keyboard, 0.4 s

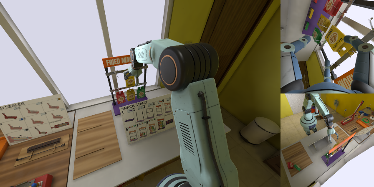R -50 422 656, -16 88 45, -34 -48 81, 97, tips 0 -57 147, 49 28 147, -49 28 146. Base. Camera 1578, 0 66 75, 100 0 0

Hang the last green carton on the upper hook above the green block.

> d86 f51 s4 k7 e13 l4
